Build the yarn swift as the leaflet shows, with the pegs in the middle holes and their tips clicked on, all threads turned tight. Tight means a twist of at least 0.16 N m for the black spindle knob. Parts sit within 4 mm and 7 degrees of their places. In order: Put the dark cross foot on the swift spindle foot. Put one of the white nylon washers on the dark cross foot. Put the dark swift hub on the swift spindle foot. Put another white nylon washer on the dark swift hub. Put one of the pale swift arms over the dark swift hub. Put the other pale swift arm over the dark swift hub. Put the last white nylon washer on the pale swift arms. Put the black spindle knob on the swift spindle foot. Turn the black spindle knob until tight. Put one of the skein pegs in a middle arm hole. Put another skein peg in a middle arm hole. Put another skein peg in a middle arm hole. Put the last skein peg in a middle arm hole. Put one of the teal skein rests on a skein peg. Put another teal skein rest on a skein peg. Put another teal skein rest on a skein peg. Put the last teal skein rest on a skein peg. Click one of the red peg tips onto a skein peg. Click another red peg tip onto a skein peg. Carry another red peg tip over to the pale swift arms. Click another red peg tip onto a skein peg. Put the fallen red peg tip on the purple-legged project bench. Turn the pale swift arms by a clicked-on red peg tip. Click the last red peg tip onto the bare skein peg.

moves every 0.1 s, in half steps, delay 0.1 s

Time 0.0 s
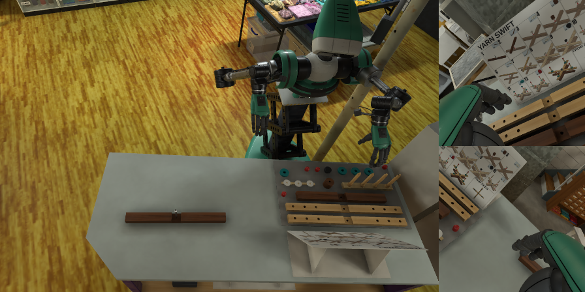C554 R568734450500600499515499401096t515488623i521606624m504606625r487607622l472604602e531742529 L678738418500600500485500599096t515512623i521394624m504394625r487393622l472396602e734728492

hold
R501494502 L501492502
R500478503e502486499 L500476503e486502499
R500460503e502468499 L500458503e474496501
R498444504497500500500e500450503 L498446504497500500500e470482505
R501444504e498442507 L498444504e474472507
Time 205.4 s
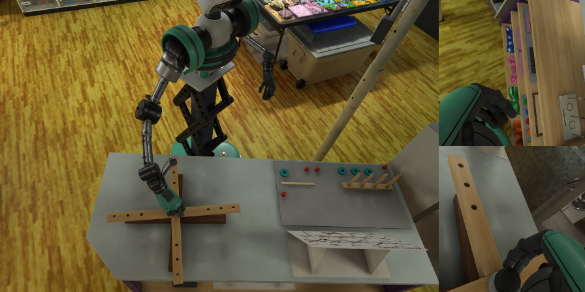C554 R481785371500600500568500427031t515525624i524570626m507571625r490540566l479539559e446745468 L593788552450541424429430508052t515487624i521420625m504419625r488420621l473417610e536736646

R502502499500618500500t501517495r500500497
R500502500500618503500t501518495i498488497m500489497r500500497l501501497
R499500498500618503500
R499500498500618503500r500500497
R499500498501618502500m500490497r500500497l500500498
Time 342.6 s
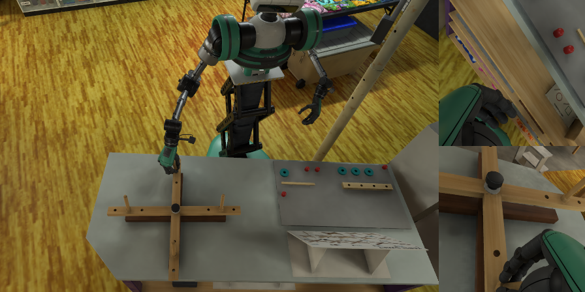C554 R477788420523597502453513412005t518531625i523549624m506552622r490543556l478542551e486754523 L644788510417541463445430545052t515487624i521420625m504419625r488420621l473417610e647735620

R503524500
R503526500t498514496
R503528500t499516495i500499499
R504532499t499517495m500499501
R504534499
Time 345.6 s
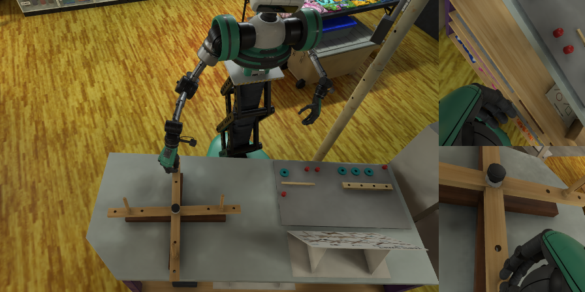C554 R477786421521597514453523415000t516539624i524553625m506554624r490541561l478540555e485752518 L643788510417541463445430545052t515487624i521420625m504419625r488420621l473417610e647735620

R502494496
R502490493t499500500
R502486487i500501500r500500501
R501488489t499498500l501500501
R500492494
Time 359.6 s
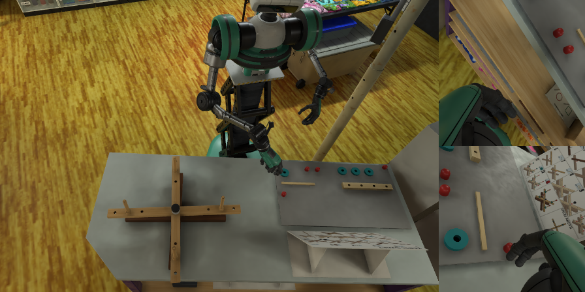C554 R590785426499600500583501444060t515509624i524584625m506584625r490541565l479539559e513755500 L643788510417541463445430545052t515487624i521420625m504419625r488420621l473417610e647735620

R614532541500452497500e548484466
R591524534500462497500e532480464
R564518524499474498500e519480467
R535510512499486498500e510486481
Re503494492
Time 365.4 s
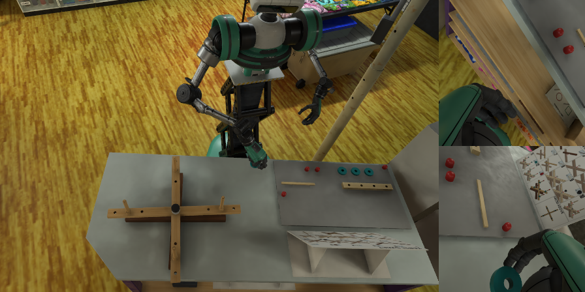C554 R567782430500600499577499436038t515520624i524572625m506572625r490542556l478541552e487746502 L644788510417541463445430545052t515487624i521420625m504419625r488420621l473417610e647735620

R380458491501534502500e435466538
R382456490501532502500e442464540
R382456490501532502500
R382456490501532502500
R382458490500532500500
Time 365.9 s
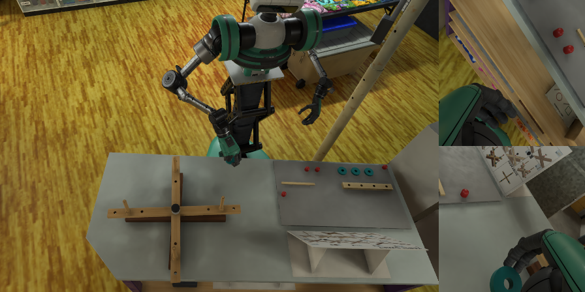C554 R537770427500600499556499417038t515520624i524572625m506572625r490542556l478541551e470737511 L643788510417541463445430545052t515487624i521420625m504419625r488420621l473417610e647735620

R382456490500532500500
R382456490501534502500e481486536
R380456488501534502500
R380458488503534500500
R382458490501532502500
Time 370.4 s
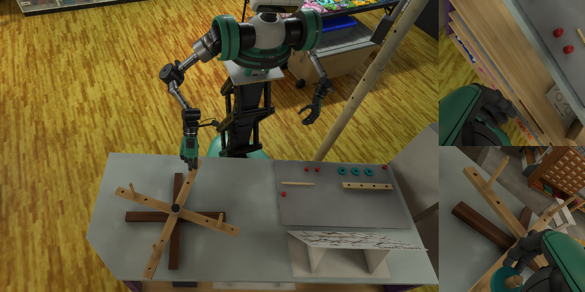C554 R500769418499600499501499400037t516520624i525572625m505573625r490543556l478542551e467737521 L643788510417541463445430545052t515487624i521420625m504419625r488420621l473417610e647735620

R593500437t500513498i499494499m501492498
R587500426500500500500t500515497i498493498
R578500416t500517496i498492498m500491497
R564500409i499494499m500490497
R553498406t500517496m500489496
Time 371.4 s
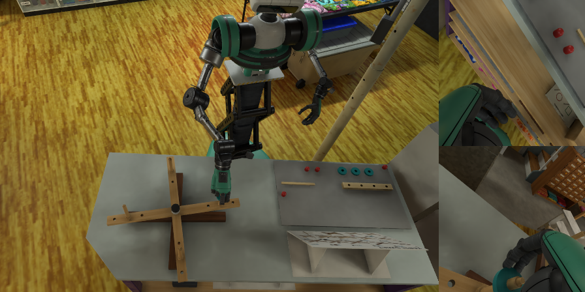C554 R530768377499600500501500400035t515521624i524569625m506573625r490543556l478542551e500735480 L644788510417541463445430545052t515487624i521420625m504419625r488420621l473417610e647735620

R499502472
hold
R499500496
hold
hold
R498520501
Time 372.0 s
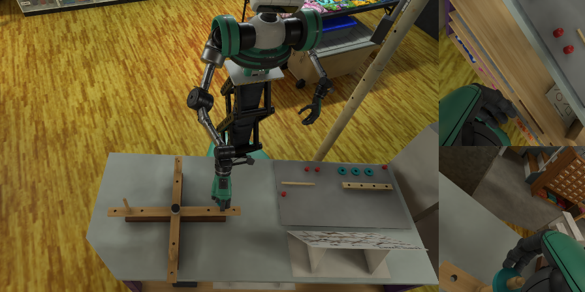C554 R530768374499600500501500400035t515521624i524569625m506573625r490543556l478542551e503733477 L643788510417541463445430545052t515487624i521420625m504419625r488420621l473417610e647735620

R498540501
R500558503
R500562500t500514497i499496499m500490497
R498554501t500511498i499497499m500491498
R498538501
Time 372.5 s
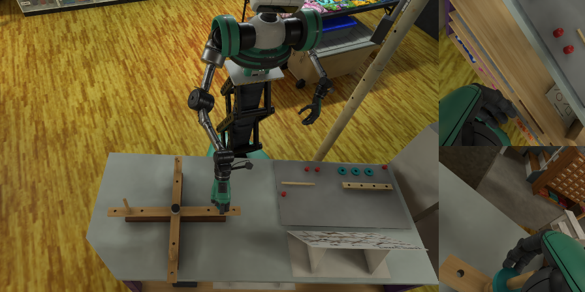C554 R531780374499600500501500400035t516521624i524569625m506573625r490543556l478542551e504736479 L644788510417541463445430545052t515487624i521420625m504419625r488420621l473417610e647735620

R498518501
Rt499513497i499496499m500490497
Rt499512498m500491497
Rt499513497m500490497
Rt499509499i500498500m500493498
R499498498t500503500i500499500m500498500
Rt500499500i500501500m500501500
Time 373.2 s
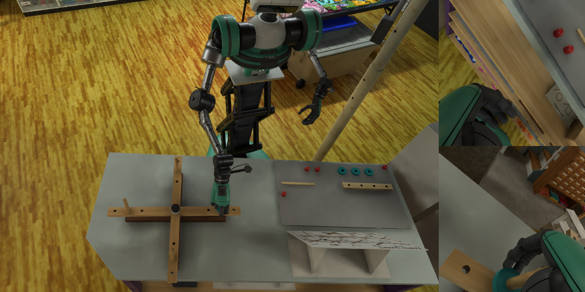C554 R531784374499600500501500400036t516520624i524569625m506572625r490543556l478542551e505737479 L644788510417541463445430545052t515487624i521420625m504419625r488420621l473417610e647735620

Rt500499500i500501500m500502500
R498498501t500499500i500502500m500502500
R500496500t500498500i500503500m500502500
R500490500t500495500i500508500m500505500r500499501l500499501
R500464500t499490500i499513500m500509500r500500503l501497503
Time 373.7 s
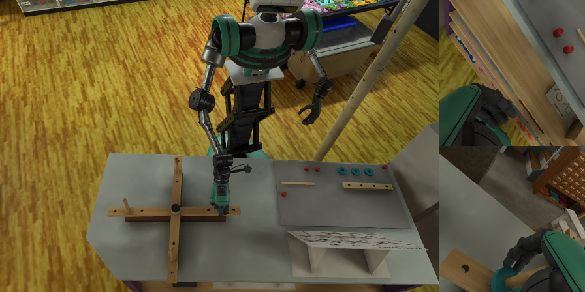C554 R530783374499600500501500400041t516518624i525572625m506575625r490543556l478542551e504737479 L643788510417541463445430545052t515487624i521420625m504419625r488420621l473417610e647735620

R500434500t499492500m500508500r500499504l501497504
R502402499i499506500r500500505l500500504
R504388502r500498505l500500503
R515400511r500500504
R533434522502498499500r500500502l501500502
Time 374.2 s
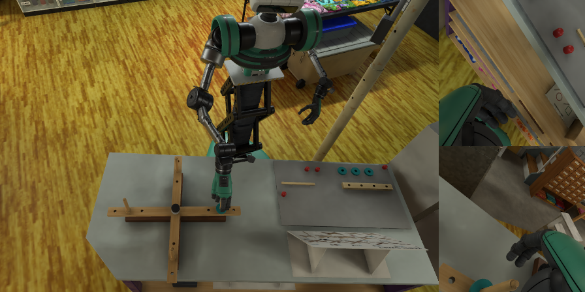C554 R531760375499600499501499400060t515509624i524584625m506584625r490541563l478540556e502732477 L643788510417541463445430545052t515487624i521420625m504419625r488420621l473417610e647735620

R554496535502496499500r500500502
R571552544500494500500l501500502
R579584550l500500502
R580586552502496499500r500499501e515540532
R580586552502494499500l500500501
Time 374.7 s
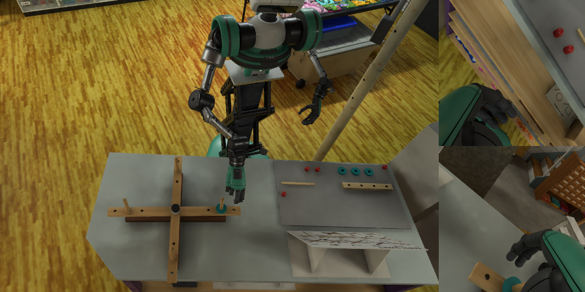C554 R546768384499600499504499400060t515509624i524584625m506584625r490541565l478540559e504738481 L643788510417541463445430545052t515487624i521420625m504419625r488420621l473417610e647735620

R579586553500494500500
R577584552500494500500l501499501
R572576546
R554558535502496499500
R537538524
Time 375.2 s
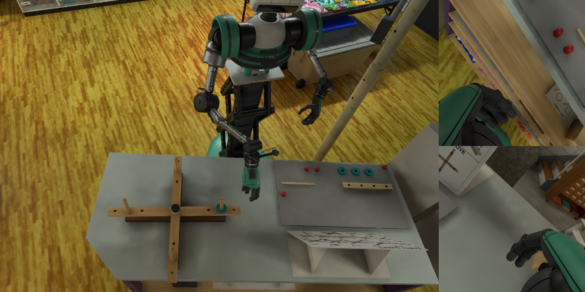C554 R565789397499600500508500400060t515509624i524584625m506584625r490540566l479539560e510747488 L643788510417541463445430545052t515487624i521420625m504419625r488420621l473417610e647735620

R518518511
R504506505499500498500
R498500501
hold
hold
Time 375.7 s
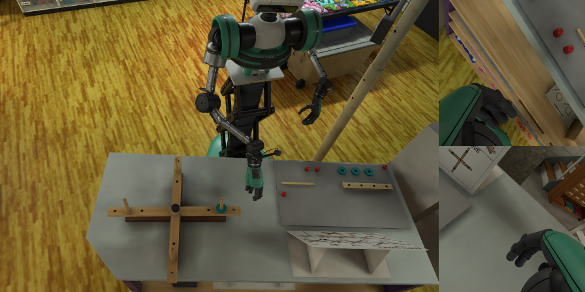C554 R569793400500600500509500400060t515509624i524584625m506584625r490540566l479539560e512749491 L643788510417541463445430545052t515487624i521420625m504419625r488420621l473417610e647735620

B500501506
B501504517
B502507531
B502510543
B502513554
B503515564
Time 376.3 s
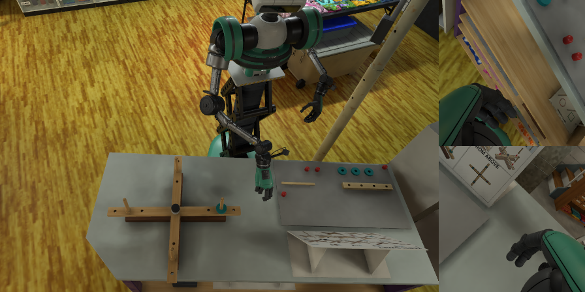C554 R582793400501600500517500401060t515509624i524584625m506584625r490540566l479539560e519749486 L649788515420541457442430541052t515487624i521420625m504419625r488420621l473417610e644735626

B503516571
B503517577
B503518580
B504519582
B503519581
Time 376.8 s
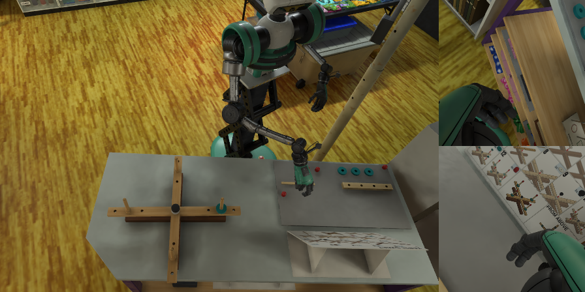C554 R634793410500600500543500410060t515509624i524584625m506584625r490540566l479539560e553749474 L666788539435541436433430523052t515487624i521420625m504419625r488420621l473417610e628735645

B503518578
B503516572
B503515565
B503513556
B502510545
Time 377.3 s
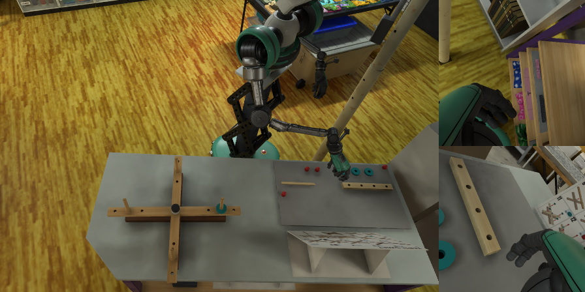C554 R674793429500600500564500423060t515509624i524584625m506584625r490540566l479539560e576749472 L674788563452541422429430507052t515487624i521420625m504419625r488420621l473417610e615735656

B502507533
B501504520
hold
hold
hold
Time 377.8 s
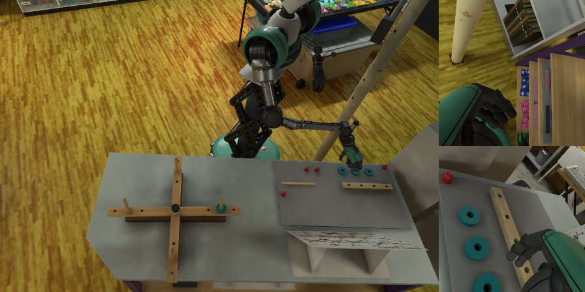C554 R690793441500600500571500430060t515509624i524584625m506584625r490540566l479539560e588749473 L676788573460541418429430499052t515487624i521420625m504419625r488420621l473417610e607735659

hold
hold
R504516502
R505536503
R505556503
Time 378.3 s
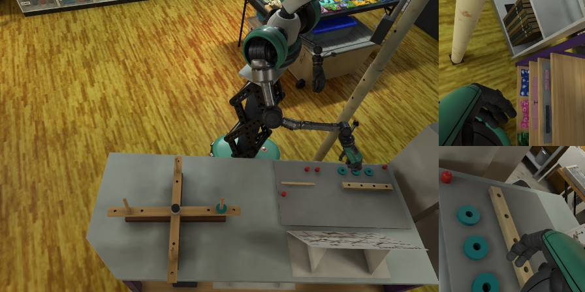C554 R690794440500600500571500430060t515509624i524584625m506584625r490540566l479539560e588749473 L676788573460541418429430499052t515487624i521420625m504419625r488420621l473417610e607735659

R501560502
R500550500
R500534500
R501516502
hold
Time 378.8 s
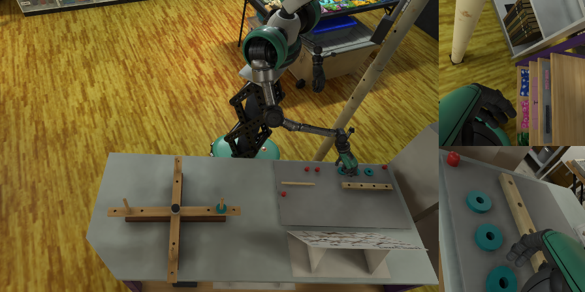C554 R691806441500600500571500430060t515509624i524584625m506584625r490540566l479539560e590750476 L676788573460541418429430499052t515487624i521420625m504419625r488420621l473417610e607735659

hold
hold
R499502498
R500506500
R500508500498500501500
R501510502
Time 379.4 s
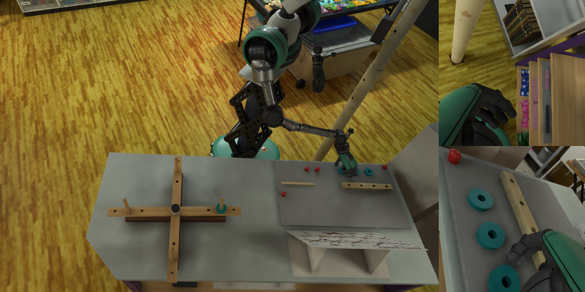C554 R691808441500600500571500430060t515509624i524584625m506584625r490540566l479539560e590751477 L676788573460541418429430499052t515487624i521420625m504419625r488420621l473417610e607735659

R500510500
R500500500
hold
Rm501501500
hold
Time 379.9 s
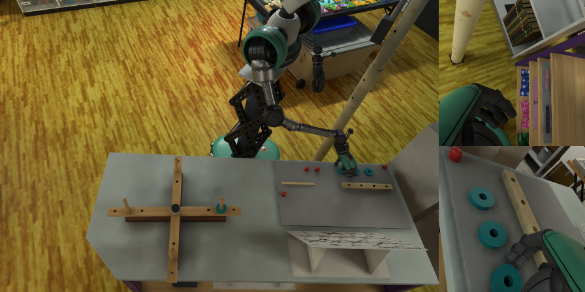C554 R691808441500600499571500430060t515509624i523584625m506584625r490540566l479539560e590751477 L676788573460541418429430499052t515487624i521420625m504419625r488420621l473417610e607735659

hold
hold
R500498500t500502500i500497500m500498500
R500498500503500500500t500505500i500495500m500495500
Ri500495500
R500500500t500505500i500495500m500495500
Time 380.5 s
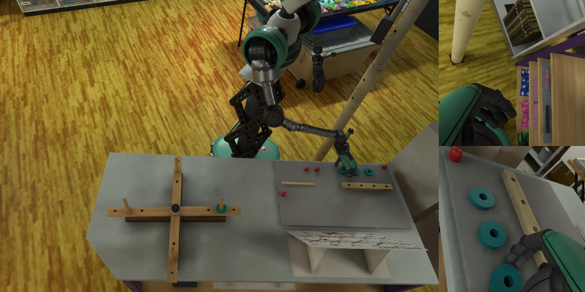C554 R691808441500600501571500430053t515513624i523580625m507581625r490540566l479539560e590751477 L676788573460541418429430499052t515487624i521420625m504419625r488420621l473417610e607735659

Rt500504500i500495500m500495500
R500500500t500504500i500495500
Rt500504500i500495500m500495500
Rt500504500i500496500m500496500
Rt500504500i500496500m500496500
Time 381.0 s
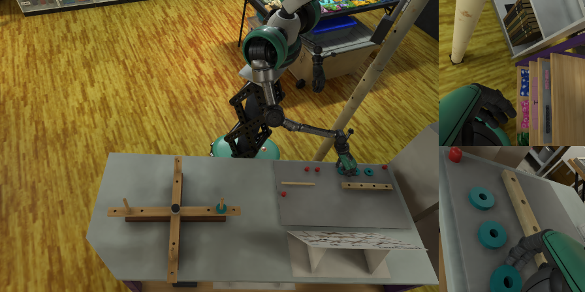C554 R691808441500600501571500430042t515517624i523574625m507575625r490540566l479539560e590751477 L676788573460541418429430499052t515487624i521420625m504419625r488420621l473417610e607735659

Rt500499500i500495500m499500500
Rt500504500i500499500m500499500l500500499
Rt501511498i500497499m500496499r500500498l500500498
R500498500t501517497i499495499m500493498r500500497l501500497
R500488500t501512498i499495499m500495499
R497464497t501512498i499493499m500493498r500500497l501501497
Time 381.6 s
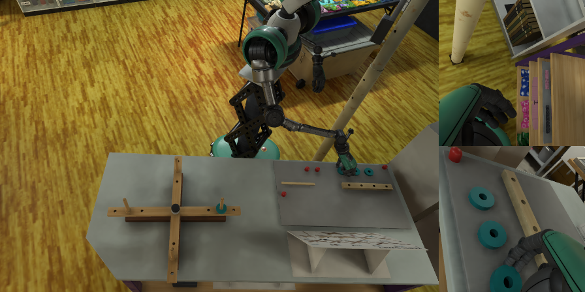C554 R691808441500600501571501430038t515520624i524573625m506573625r490540564l479539558e590750477 L676788573460541418429430499052t515487624i521420625m504419625r488420621l473417610e607735659

R489440494500502500500r500500497
R459430478500504500500l500500498
R429430461500506500500t501513498r500500497l500500498
R408436450500506500500t501515497i499492498m499492498l500500498
R403440447500506500500t501517497m499491498r500501497l500501498
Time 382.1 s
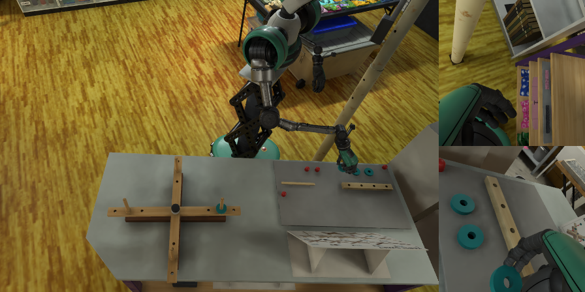C554 R681793435501600500569500428038t515520624i524572625m507573625r490540560l479540554e578750471 L676788573460541418429430499052t515487624i521420625m504419625r488420621l473417610e607735659

R400444447501508502500i499491498l500501498
R400444450501508502500t501518496r500501498
R399442455501508502500m500490497r500501499
R398440459501508502500r500501499l500501499
R396440464501508502500e412462482
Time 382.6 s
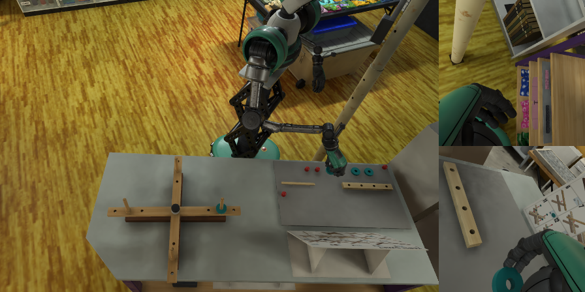C554 R656778422501600500564500423035t516521624i524570625m506573625r490541557l478541552e557745465 L676788573460541418429430499052t515487624i521420625m504419625r488420621l473417610e607735659

R394440468501508502500
R393438472501508502500r499501499
R394438476501508502500
R394438479501508502500
R395438481500508500500
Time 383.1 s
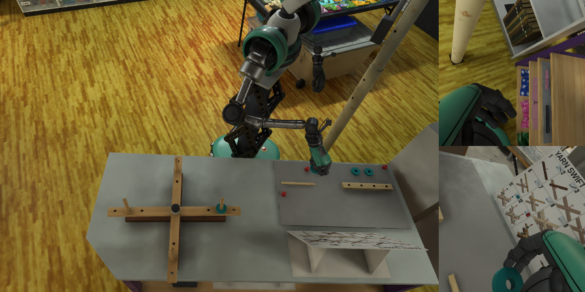C554 R630763415501600500559500419035t516521624i524570625m506573625r490542556l478542551e536735464 L676788573460541418429430499052t515487624i521420625m504419625r488420621l473417610e607735659

R396438482500508500500
R402444485501508502500
R421456489
R448472492501504502500
R475486496
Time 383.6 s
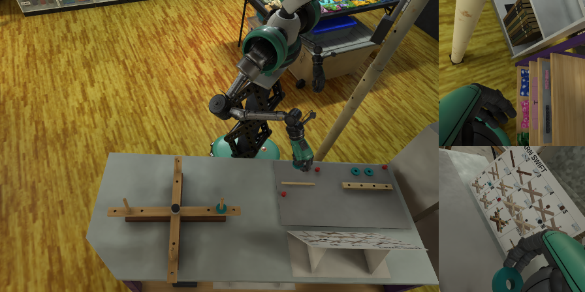C554 R607749411501600500554500416035t516521624i524570625m506573625r490542556l478542551e526735472 L676788573460541418429430499052t515487624i521420625m504419625r488420621l473417610e607735659

Rt499511498i499495500m501492498r500501500
hold
hold
B500500499
B498496493
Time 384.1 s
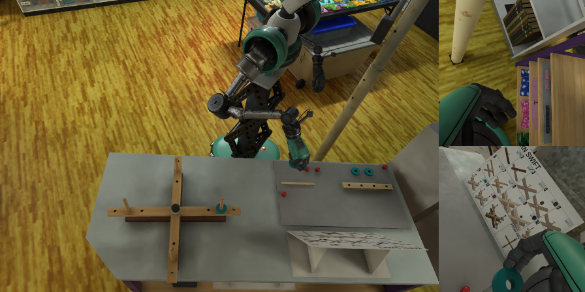C554 R605748411500600501553500415036t515521624i523570626m507573625r490543556l478542551e526735472 L676788573460541418429430499052t515487624i521420625m504419625r488420621l473417610e607735659

B494490481
B489483466
R492502497500500500500 B485477453
B481472442
B478467433
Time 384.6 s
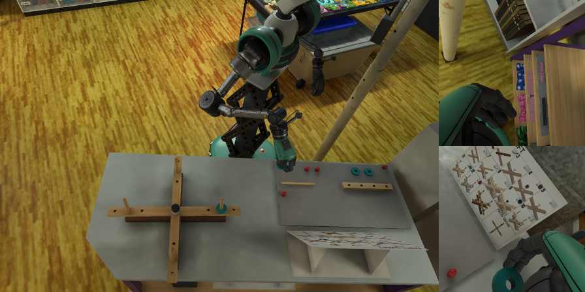C554 R586748408500600500546500411036t514521624i523570626m507573625r490543556l478542551e512735475 L671789564453541422429429505052t515487624i521420625m504419625r488420621l473417610e609735655

Rt502512498 B476465426
B476463423
R498498501 B475464423
B476465426
B478467432
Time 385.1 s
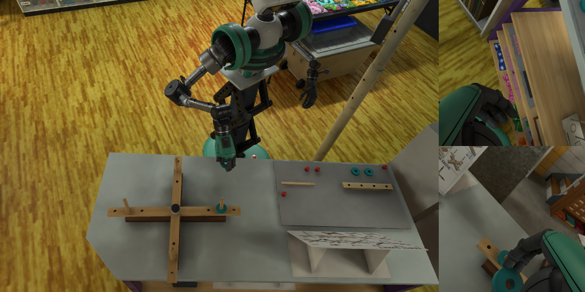C554 R526748408500600500522500402036t516520624i523570626m507573625r490543556l478542551e473735493 L648788537435541436433430523052t515487624i521420625m504419625r488420621l473417610e612735642

B481471440
B484476451
B488482463
B494489477
hold
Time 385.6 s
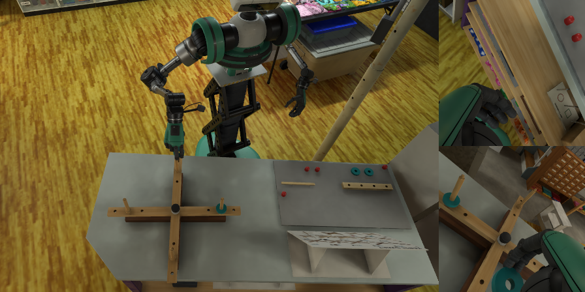C554 R479748420501600500501500400036t516520624i523570626m507573625r490543556l478542551e445735514 L625788521423541451439430537052t515487624i521420625m504419625r488420621l473417610e612735630

hold
hold
hold
hold
hold
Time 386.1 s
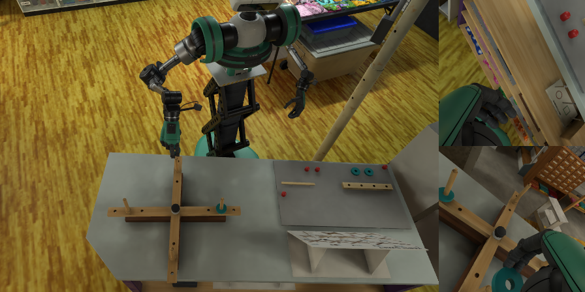C554 R479748420500600500500500400036t516520624i523570626m507573625r490543556l478542551e445735514 L626788521423541451439430537052t515487624i521420625m504419625r488420621l473417610e613735630

hold
hold
hold
R503510500494500500500
R501522502489500499500
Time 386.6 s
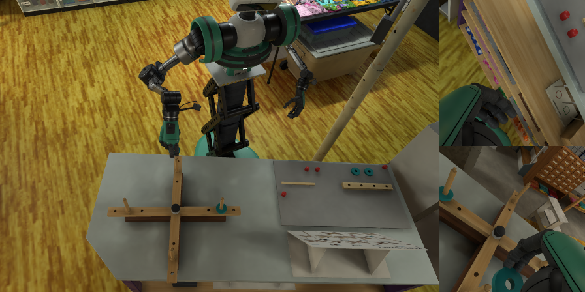C554 R479748421500600500500500400036t516520624i523570626m507573625r490543556l478542551e444735514 L625788521423541451439430537052t515487624i521420625m504419625r488420621l473417610e613735630

R503536503483500499500
R503542503480500499500
R504542505485500498500
R503536503490500498500
R503526500
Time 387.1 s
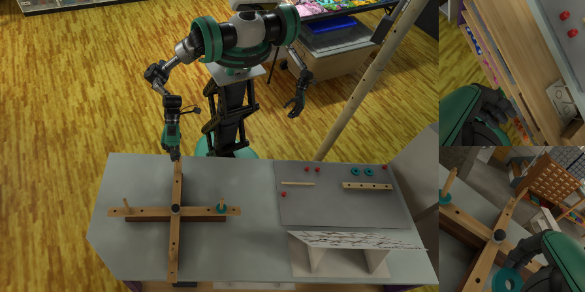C554 R480757421502599487500487401036t516520624i523570626m507573625r490543556l478542551e449742526 L625788521423541451439430537052t515487624i521420625m504419625r488420621l473417610e613735630

R502518499
R500514500
R498512501
R499510498506500500500t499512498m499492498
R500508497511500501500
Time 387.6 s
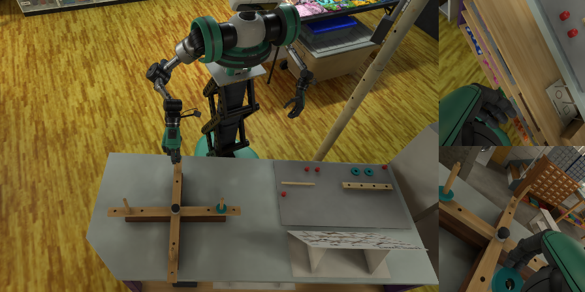C554 R480762421502599486500486401036t516520624i523570626m507573625r490543556l478542551e450743528 L625788521423541451439430537052t515487624i521420625m504419625r488420621l473417610e613735630

R500506494517500501500
R500508494518500500500
R500508494516500500500
R499508496511500501500
hold
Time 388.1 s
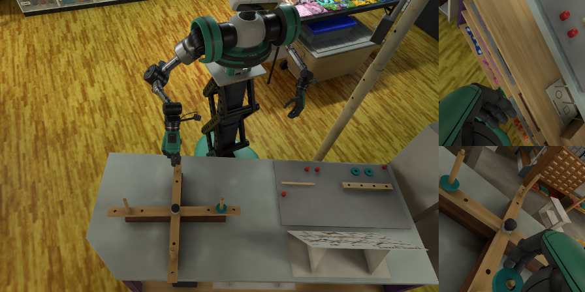C554 R480764420502600498500498400036t515520624i523570626m506572625r490543556l478542551e448740521 L625788521423541451439430537052t515487624i521420625m504419625r488420621l473417610e613735630

hold
hold
R501516502
R503528500
R510524502
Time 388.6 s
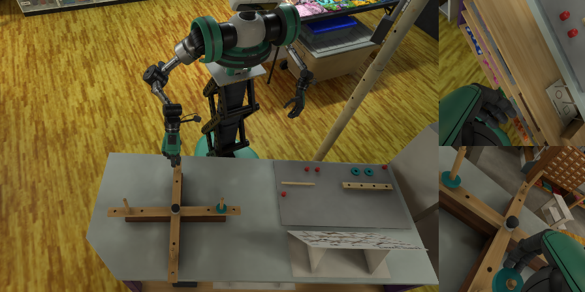C554 R480765420501600501500501400036t515520624i523570626m506572625r490543556l478542551e448740520 L625788521423541451439430537052t515487624i521420625m504419625r488420621l473417610e613735630

R520508501
R535500501t502512498i500496499
R551498498
R567500492
R579500484e510500451
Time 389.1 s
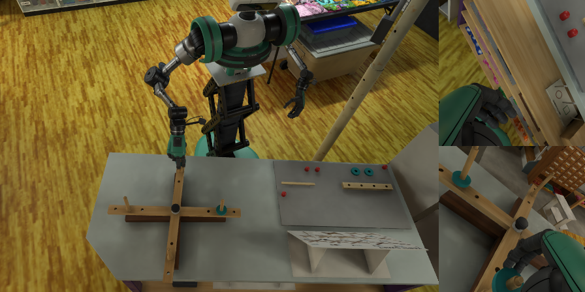C554 R488769420501600501500501400036t515520624i524569625m506572625r490543556l478542551e450742516 L625788521423541451439430537052t515487624i521420625m504419625r488420621l473417610e613735630

R585500473
R590498463t500514497i499495498m500492497
R591498449t500512498i499496499m500493498
R591498436t500513498m500492498
R583500425t500515497i499495499
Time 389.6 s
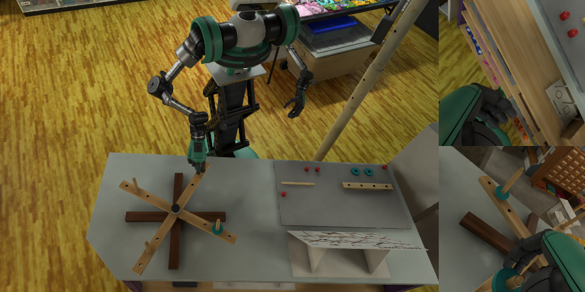C554 R510769411501600501500501400036t516520624i524569625m506572625r490543556l478542551e460743497 L625788521423541451439430537052t515487624i521420625m504419625r488420621l473417610e613735630

R573498417t500517496i499494498m500491497
R561498412i499493498m500490496
R548498410m500490497
R534500411
R524500418
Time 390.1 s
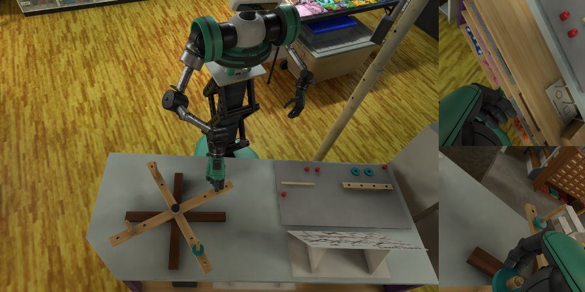C554 R526768392501600502500502400035t515520624i523569625m506572625r490543556l478542551e476742482 L625788521423541451439430537052t515487624i521420625m504419625r488420621l473417610e613735630

R514500429
R507500441
R501500456
R499502472
Rt500514497i500495499m500491497
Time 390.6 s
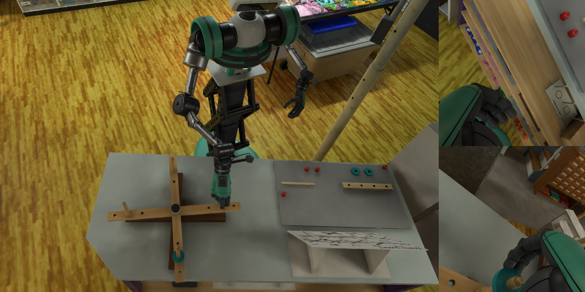C554 R530768375501600502500502400035t515521624i523569625m506572625r490543556l478542551e488737472 L625788521423541451439430537052t515487624i521420625m504419625r488420621l473417610e613735630

R499500496t500512498i500496500m500492498
hold
hold
Ri499496499
R500510503
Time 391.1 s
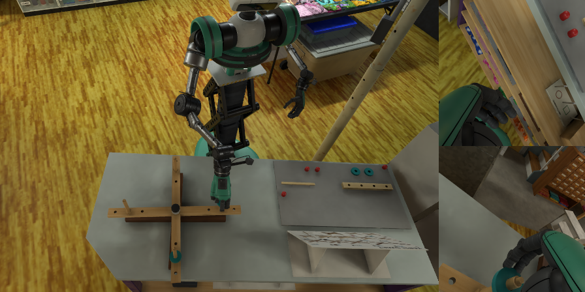C554 R530768373501600501500501400036t515520624i524569625m506572625r490543556l478542551e489736471 L625788521423541451439430537052t515487624i521420625m504419625r488420621l473417610e613735630

R501528504
R504548505
R504560505
R504558505
R504544505
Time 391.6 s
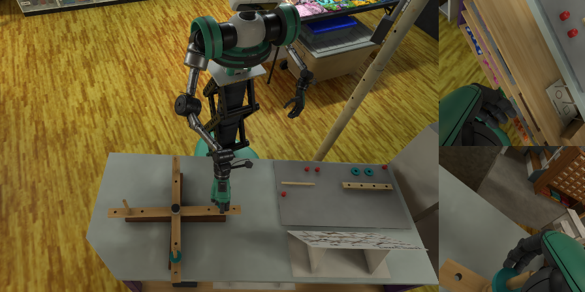C554 R531777374502600501500501400036t515520624i524569625m506572625r490543556l478542551e489738473 L625788521423541451439430537052t515487624i521420625m504419625r488420621l473417610e613735630

R503526503
hold
hold
hold
hold
